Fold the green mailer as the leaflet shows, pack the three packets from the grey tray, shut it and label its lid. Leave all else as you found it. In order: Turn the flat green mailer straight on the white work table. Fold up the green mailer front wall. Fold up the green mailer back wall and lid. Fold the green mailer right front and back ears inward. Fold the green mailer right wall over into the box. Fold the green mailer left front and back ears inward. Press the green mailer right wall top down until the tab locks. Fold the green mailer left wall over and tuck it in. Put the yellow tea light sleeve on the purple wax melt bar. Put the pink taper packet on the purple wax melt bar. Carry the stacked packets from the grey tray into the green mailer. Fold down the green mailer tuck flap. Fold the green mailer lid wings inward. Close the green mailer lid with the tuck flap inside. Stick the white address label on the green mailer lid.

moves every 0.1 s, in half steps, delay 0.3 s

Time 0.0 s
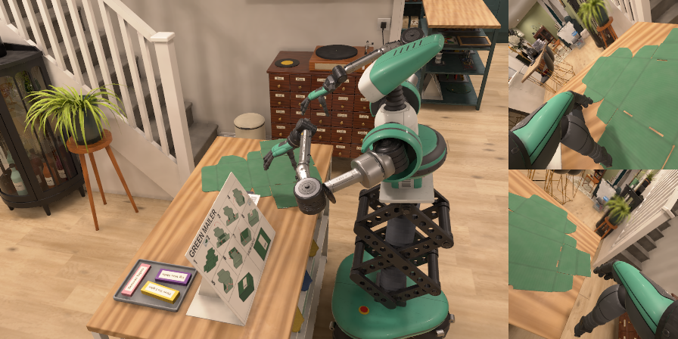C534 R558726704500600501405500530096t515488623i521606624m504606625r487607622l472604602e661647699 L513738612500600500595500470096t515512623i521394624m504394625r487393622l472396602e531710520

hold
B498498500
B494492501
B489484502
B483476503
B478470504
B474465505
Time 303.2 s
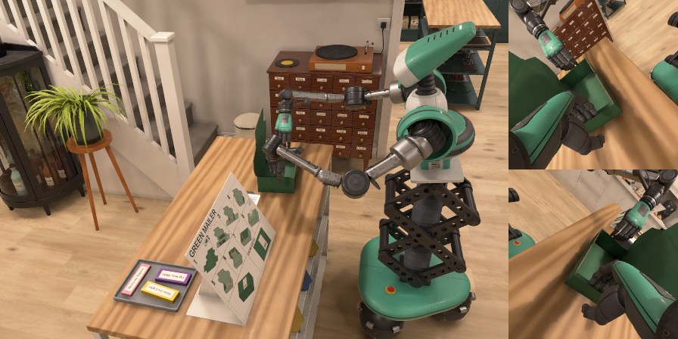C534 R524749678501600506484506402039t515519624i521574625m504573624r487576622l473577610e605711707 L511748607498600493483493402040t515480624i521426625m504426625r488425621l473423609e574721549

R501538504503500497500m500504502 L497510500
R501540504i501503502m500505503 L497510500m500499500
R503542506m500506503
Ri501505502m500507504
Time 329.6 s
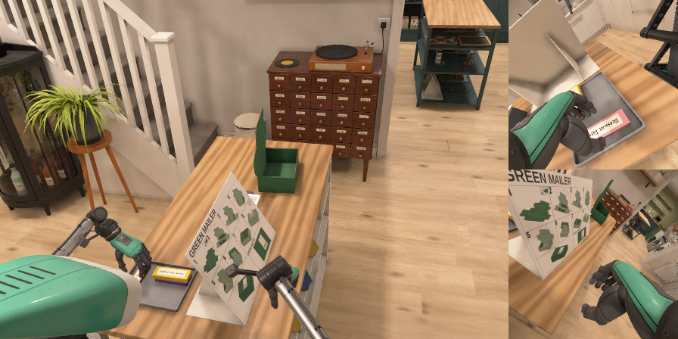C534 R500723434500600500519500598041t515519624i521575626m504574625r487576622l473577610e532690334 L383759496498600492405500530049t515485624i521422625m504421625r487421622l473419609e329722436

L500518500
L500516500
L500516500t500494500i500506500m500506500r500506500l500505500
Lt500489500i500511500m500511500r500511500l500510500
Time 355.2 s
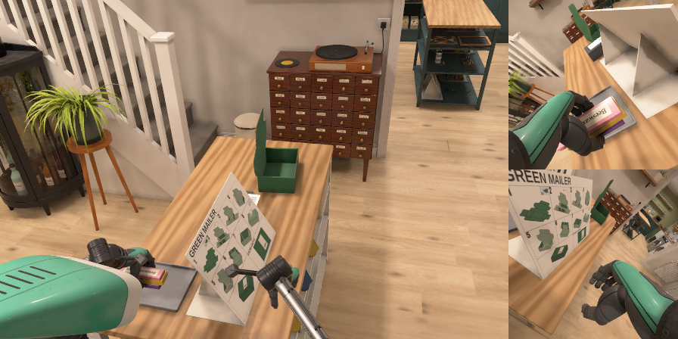C534 R500723434500600500519500598041t515519624i521575626m504574625r487576622l473577610e532691334 L403737468509600498475500403044t515482624i521424625m505423625r488423622l473426610e321732425

Lt501486498 B497491509
B496488513
B495485516
B493482520
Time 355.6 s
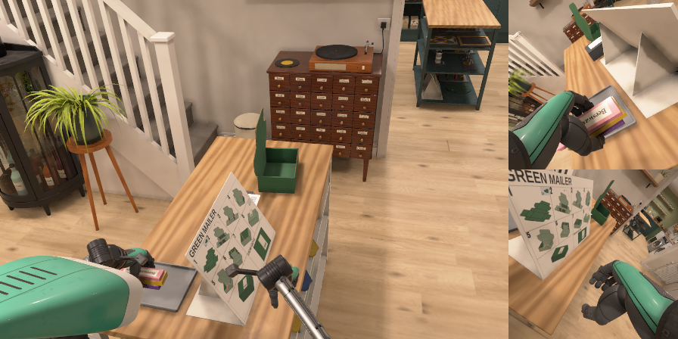C534 R501723434500600500518500598041t515519624i521575626m504574625r487576622l473577610e533691334 L403737467509600498476500403044t515482624i521424625m505423625r488423622l473426610e322732423

B493479523
L501498499 B492476526
B491472529
B490469532
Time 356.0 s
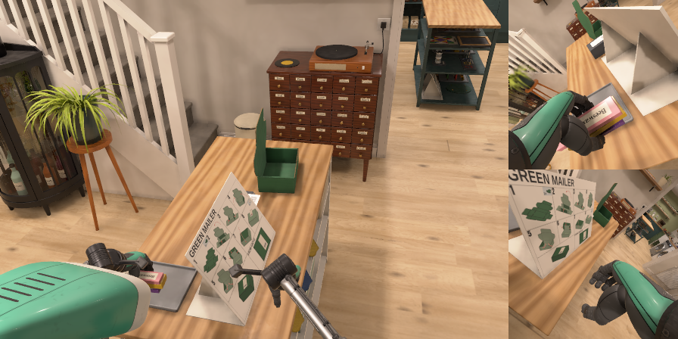C534 R502723435500600500513500599041t515519624i521575626m504574625r487576622l473577610e539691337 L403737463509600498480500402044t515482624i521424625m505423625r488423622l473426610e323732416

B490467535
B489465538
B488462541
B487460543
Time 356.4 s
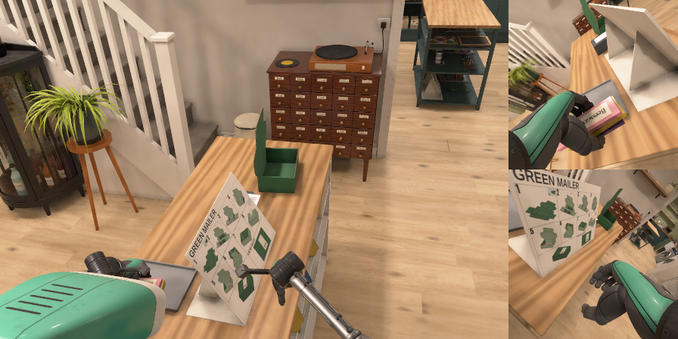C534 R504723436500600500505500600041t515519624i521575626m504574625r487576622l473577610e549691341 L403737456509600499489500401044t515482624i521424625m505423625r488423622l473426610e328732404

B487458545
B486455548
B486453550
B485451552
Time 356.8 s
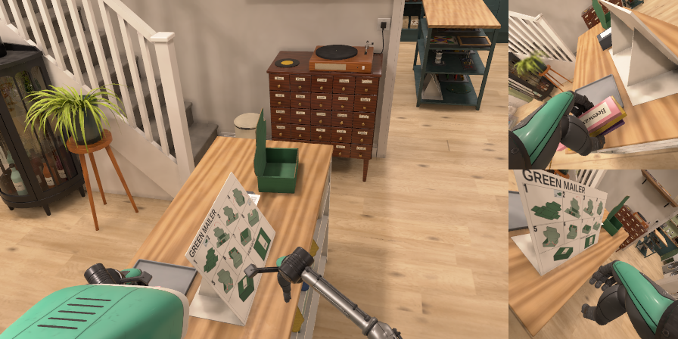C534 R506723439500600500495500600041t515519624i521575626m504574625r487576622l473577610e562691349 L404737448509600500499500400044t515482624i521424625m505423625r488423622l473426610e335732386

Lt502486498m499504499r500502500 B485450554
B485448556
B484446557
B484445558
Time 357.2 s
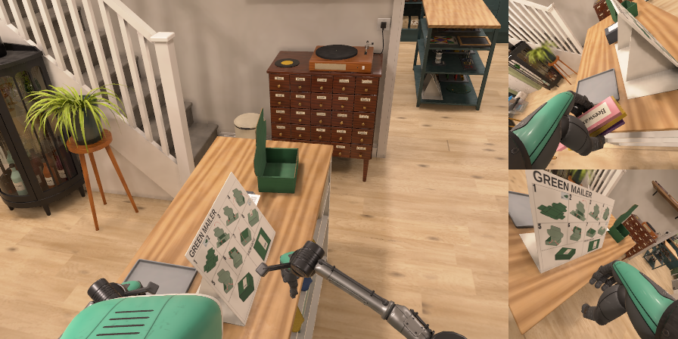C534 R510723442500600500479500598041t515519624i521575626m504574625r487576622l473577610e576691361 L407737435509600502514500401044t515482624i521424625m505423625r488423622l473426610e347732366

B483444559
B484444560
B483443561
B483442562
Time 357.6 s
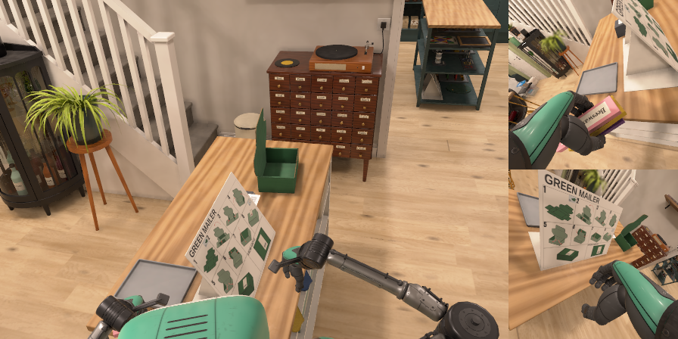C534 R513723447500600500464500593041t515519624i521575626m504574625r487576622l473577610e591691377 L413737423509600503530500405044t516482624i521424625m504424625r488424622l473426610e364732346

B483441562
Lt499486498m501504499 B483441562
B483442562
B483442562
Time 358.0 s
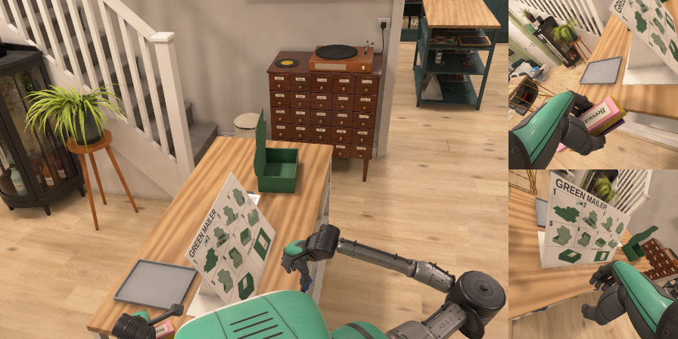C534 R515723452500600500448500586041t515519624i521575626m504574625r487576622l473577610e604691397 L420737411508600504546500411044t516482624i521424625m504424625r488424622l473426610e385732327

B483442562
B483442561
B483443560
B483444559
